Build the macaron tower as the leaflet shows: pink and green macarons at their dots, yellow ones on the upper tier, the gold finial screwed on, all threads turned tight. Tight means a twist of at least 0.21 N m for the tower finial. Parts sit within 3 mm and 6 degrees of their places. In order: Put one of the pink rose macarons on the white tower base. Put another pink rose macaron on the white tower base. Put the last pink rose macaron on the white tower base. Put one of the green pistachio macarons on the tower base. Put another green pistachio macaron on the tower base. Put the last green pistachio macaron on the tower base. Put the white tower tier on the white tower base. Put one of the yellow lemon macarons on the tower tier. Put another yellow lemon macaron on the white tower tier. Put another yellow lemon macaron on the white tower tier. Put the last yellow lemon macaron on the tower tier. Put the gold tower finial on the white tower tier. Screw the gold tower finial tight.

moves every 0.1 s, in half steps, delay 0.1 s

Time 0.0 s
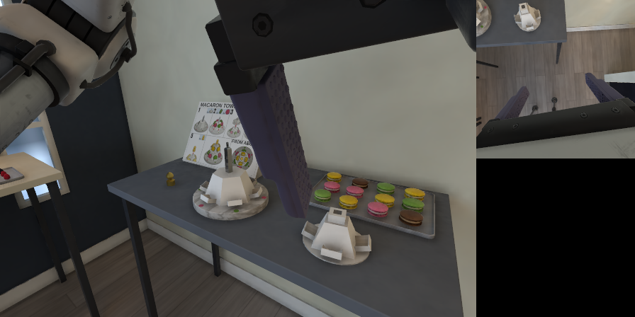C519 R521516273530590533587489452110e459485329

hold
R500494500
R500482500e500482500
R500464500e500464500
R500448500e500450500
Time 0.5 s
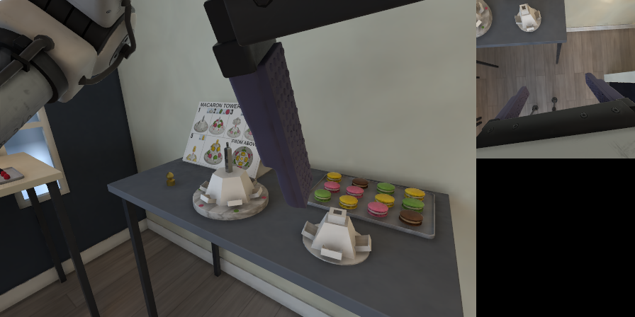C519 R521513273530590533587489452110e459484329

R500444500e498448498
R500446500e498450498
R500454500e500456500
R500466500e502460502
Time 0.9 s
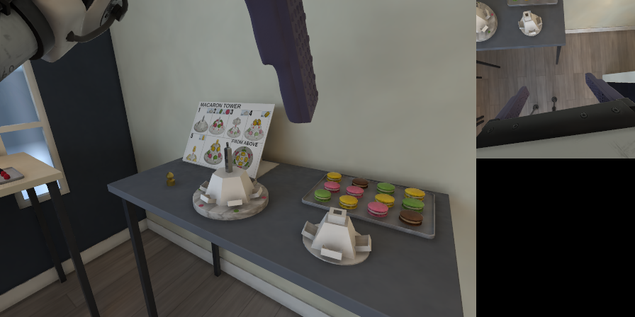C519 R521503273530590533587489452110e458474328

Re501474504
hold
hold
hold
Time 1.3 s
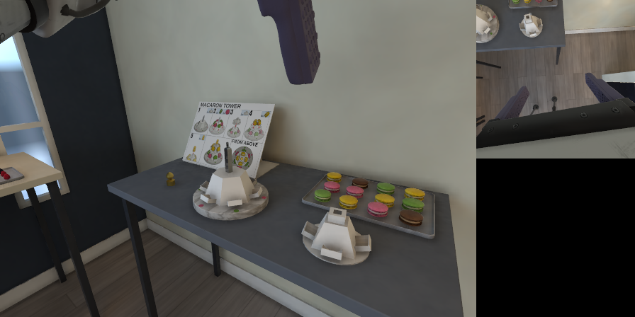C519 R521500273530590533587489452110e459468329

hold
hold
B503501499
B511504498
B524509495
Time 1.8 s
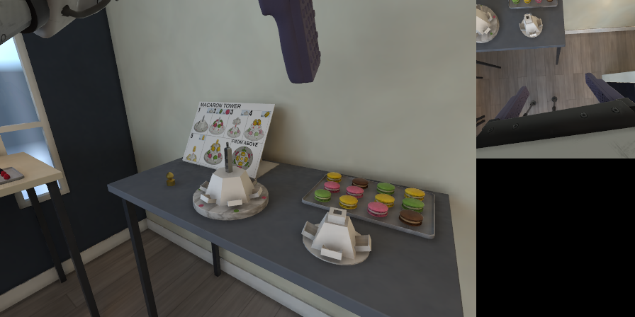C519 R521499273530590533587489451110e459468329

B538514493
B549519490
B557522489
B562523488
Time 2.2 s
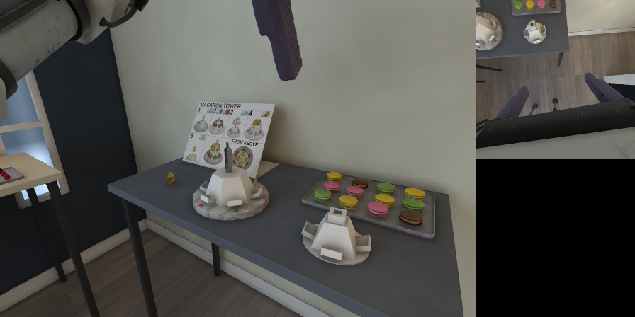C519 R522500288530590532586489450110e461468342

B564523487
B562523487
B557521488
B549518491
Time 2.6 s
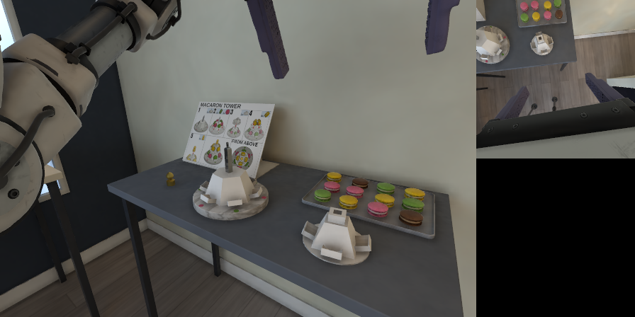C519 R525500312531590531584489447110e465468368

B539515492
B527510495
B514505497
hold
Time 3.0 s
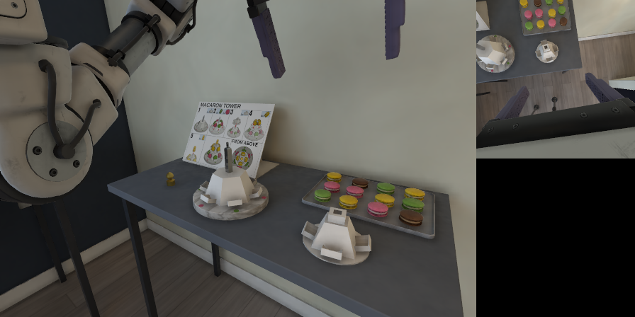C519 R526500325532590530583489445110e468468385

hold
hold
hold
hold
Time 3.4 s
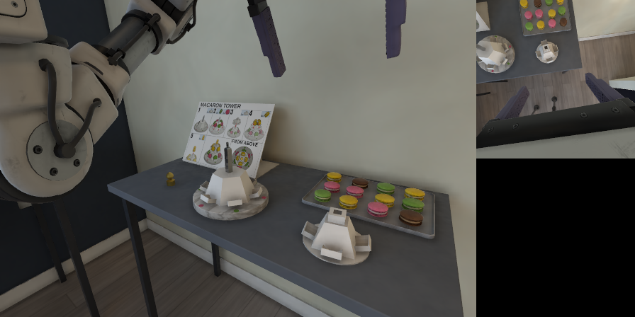C519 R526499325532590530583489445110e468468385

hold
hold
R500504500
R502510502
R507520507
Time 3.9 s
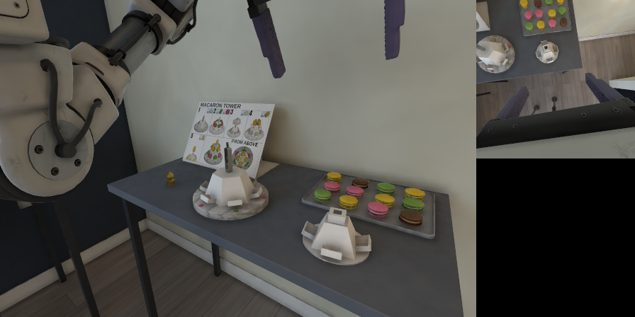C519 R526500325532590530583489445110e468468385

R513528517
R527542532
R538552546
R550562558e497550528
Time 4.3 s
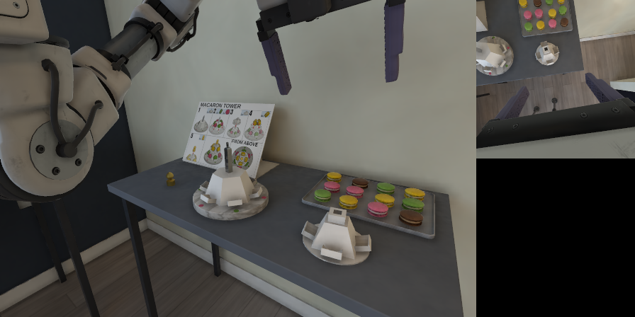C519 R530507329532590530583489445110e468472388

R557566564500502500491e496556530
R560568568502510500500e494562531
R560568568502520500460
R560570568504528501460
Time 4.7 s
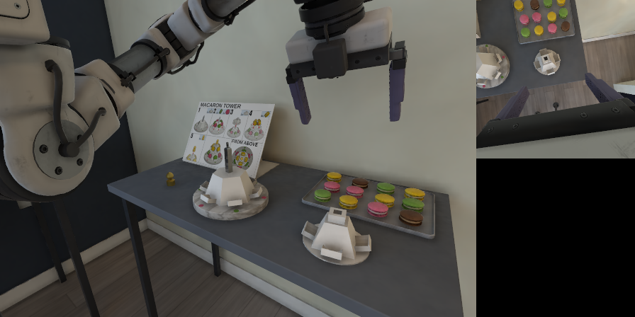C519 R541520342533590529581490442102e467482393

R560572568504532503467
R560572568504532501500
R561572566504534501500
R559574566504534501500
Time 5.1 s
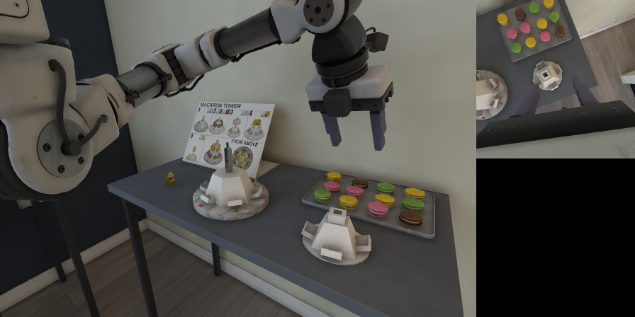C519 R553534356537590523567492426062e464495398

R559574564504534499500
R559574564504532499500
R557574566507532497500
R559574566507534497500
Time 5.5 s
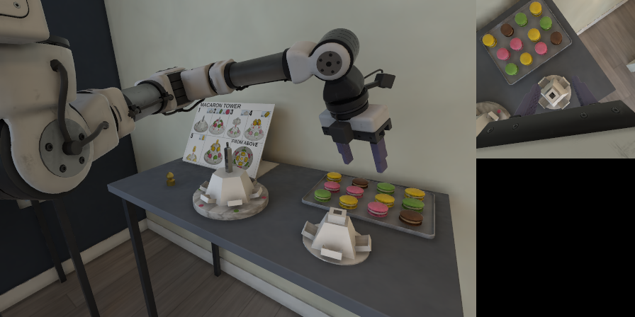C519 R565549369541590517548494413062e462506401

R559574566507534497500
R559570566507532497500
R557566564507530497500e513554496
R554558559505528495500e515548495
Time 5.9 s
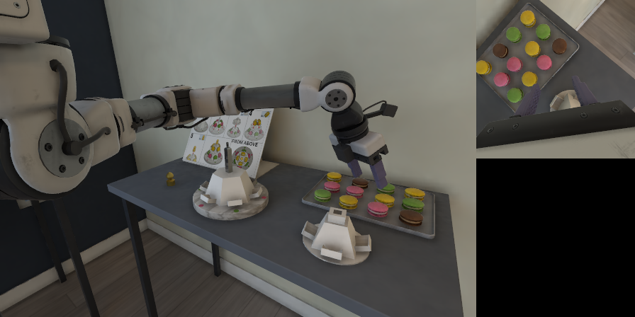C519 R576563382546588511527497404062e463516401

R549554552505524495500
R542548547505518497500
R536546535502512498500
R526542523502506498500
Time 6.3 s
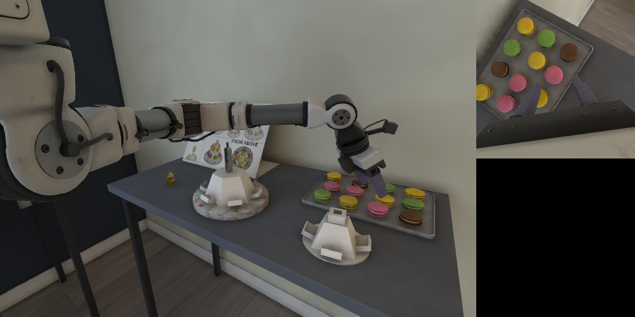C519 R586574392549587506512500401062e467524400

R516536511
R507524503
R504514501
hold
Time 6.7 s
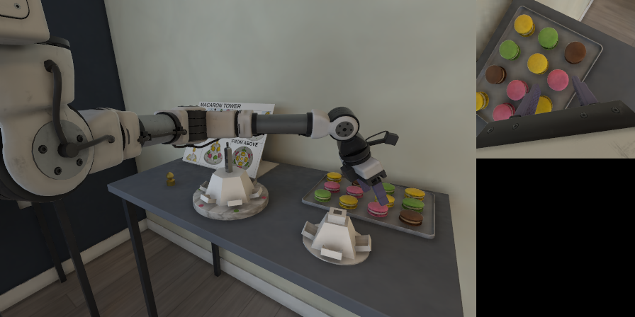C519 R589580394550587506511500401062e470528399

R500502500
hold
hold
R506508499
R513518498
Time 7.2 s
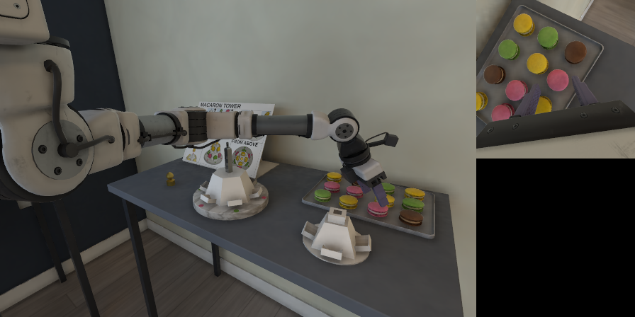C519 R589581394550587506511500401062e470529399

R517530497
R515536499
R513536498
R506532499
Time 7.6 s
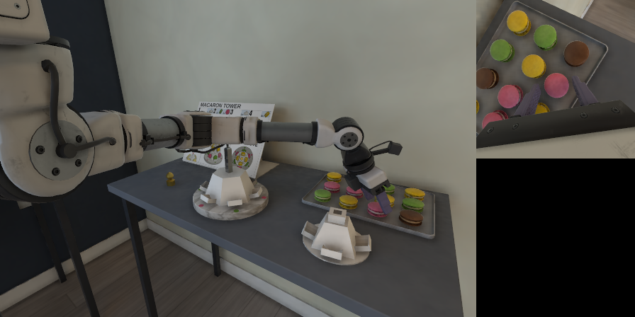C519 R592587394550587506511500401062e473531397

R504522499
R502512500
R502504500
R500502500
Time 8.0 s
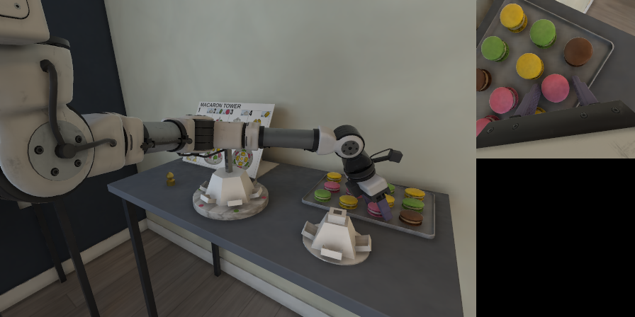C519 R593591394550587506511500401062e474533396

R500502500500500500482
hold
R500500500
hold
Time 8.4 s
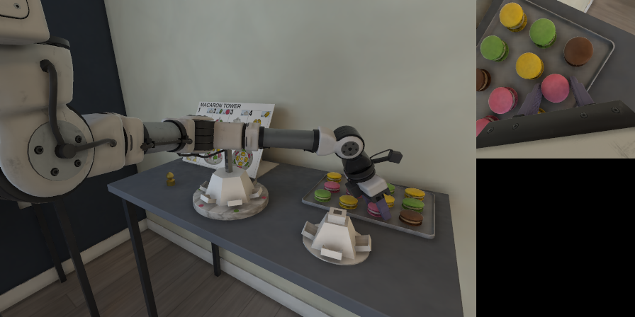C519 R593591394550587506511500401048e474534396

hold
R500500500500500500495
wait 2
R500494500
R500488500
R500474500
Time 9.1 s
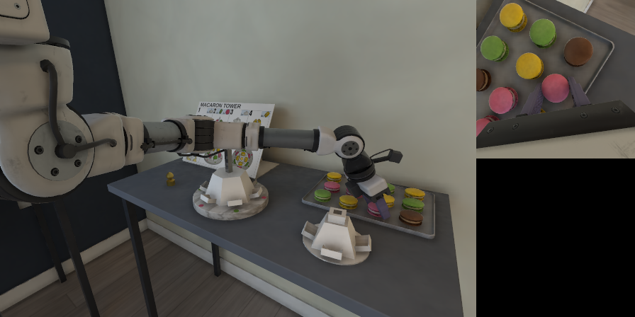C519 R593591394550587506511500401047e474533396

R498462500
R485440501502504500500
R471428501506508501500
R455428504514518501500
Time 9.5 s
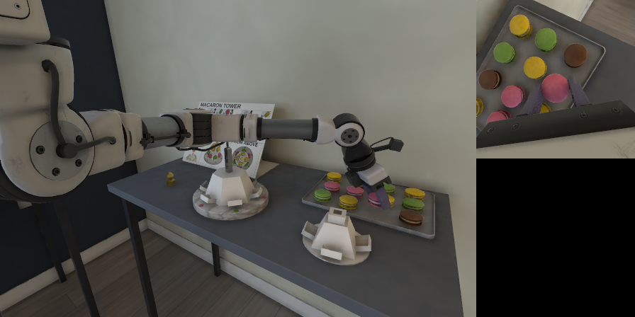C519 R591582394550587506510501400047e473530398

R440440503520526502500
R436456504524532504500
R440468505524532504500
R442478505524532504500
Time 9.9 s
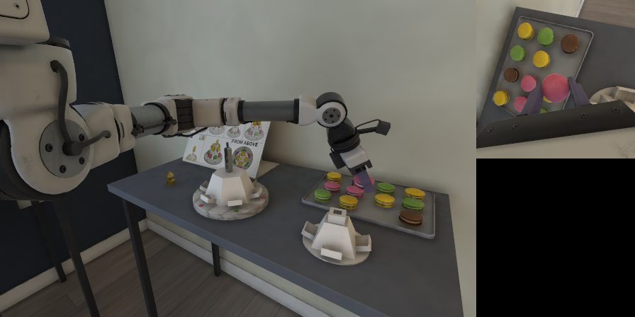C519 R579570394550586509491516402047e462521401

R442480507524532504500
R439482509526532505500
R439484509525532507500
R437486508523532506500
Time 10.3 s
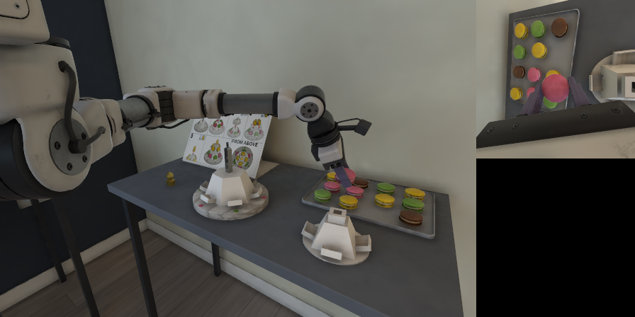C519 R567566396550585513470532410047e451516403

R437486508523532506500
R437488508525532507500
R439488509525532507500
R439490511525532507500e436482494
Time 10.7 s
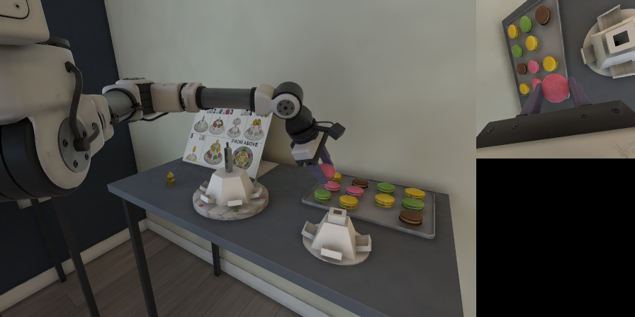C519 R555564397550585517450545426047e439511403

R439490513525532507500e434484492
R439490511525532509500
R439488511525532509500
R437490510525532509500
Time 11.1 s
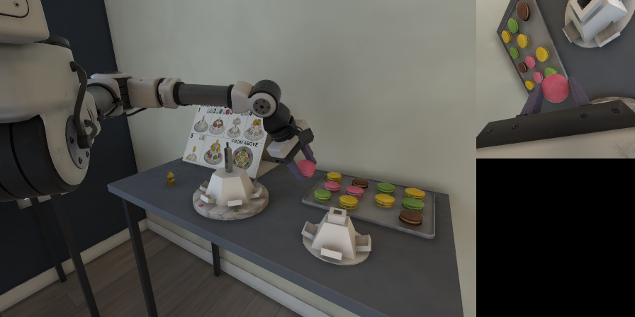C519 R542562399550584521433553448047e426507402

R437490512523530508500
R437490512525530509500
R439490511525530509500
R439492511524530511500
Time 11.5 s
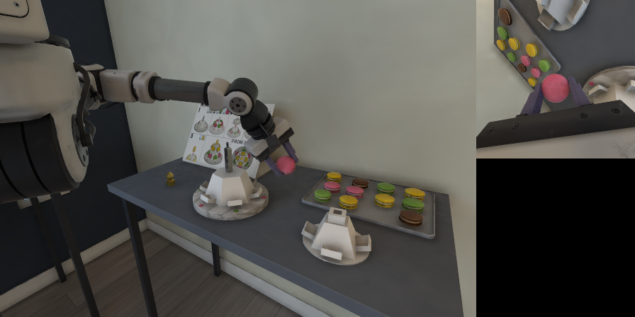C519 R530560401550583525421556474047e413501397

R439492513524530511500
R437490512524532511500
R437490512524532511500
R437490510524530511500
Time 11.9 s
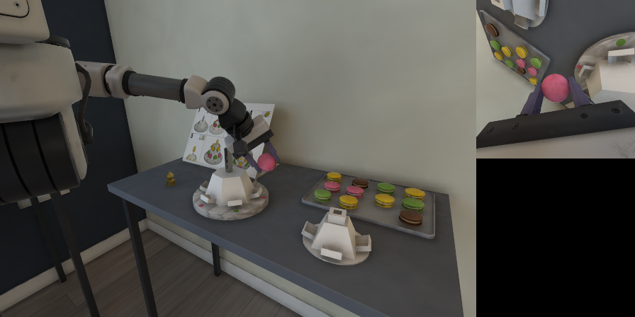C519 R517558403550582528415552501047e401496391

R439492511524530513500
R437492510526530513500
R437492512526530513500
R437494510524530513500e445488447
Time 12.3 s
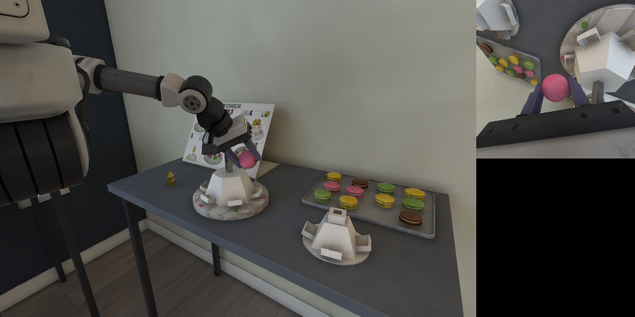C519 R505556405550581532414542528047e389491381

R437494512524530513500e448486443
R437496510524530513500e450488442
R435498510526528513500e448506443
R437504508526528515500e443528446
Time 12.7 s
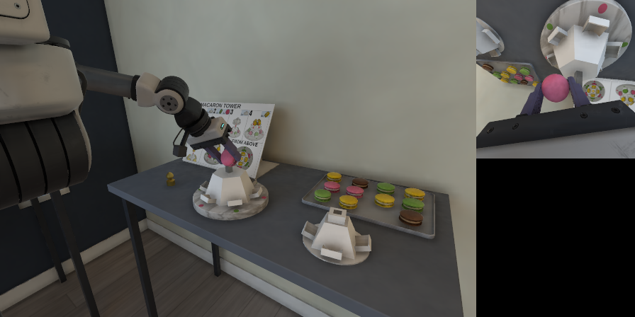C519 R492555407550579536419528552047e378488370

R437510510526528515500e451526446
R439522513524528515500e459514445
R443536512522528514500
R463552511518522512500
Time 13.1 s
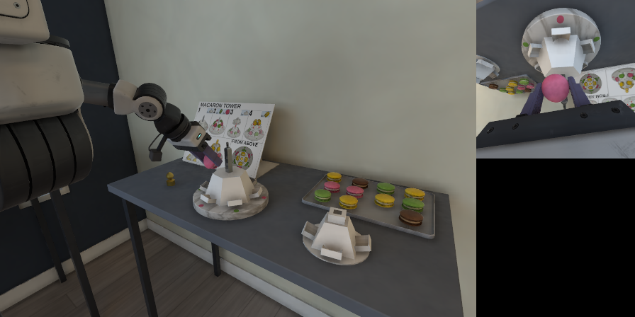C519 R480558409550577540429510570047e369492359

R484560511513514509500
R502556511507508505500e506526523
R506544509e510518524
R505528505e507514518
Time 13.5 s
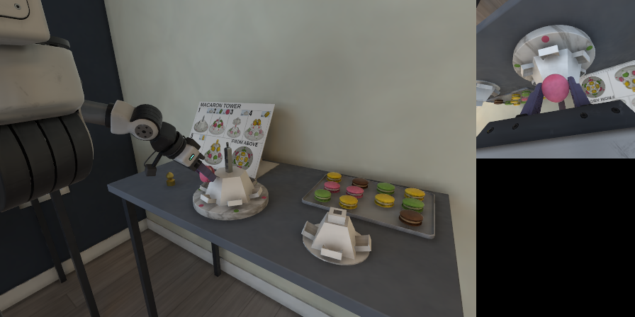C519 R477569412549577541436500577047e366498358

R504516503e500514508
R502508500e499508504
R500504500e502502502
R500500500
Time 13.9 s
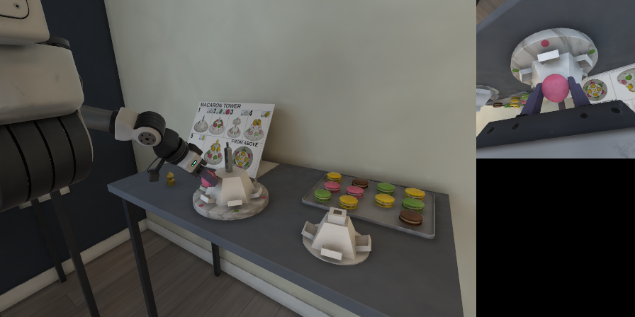C519 R478572412549577541436500577047e367500360

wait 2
R502502502
R506506503
R509516504
R510524502498500498500
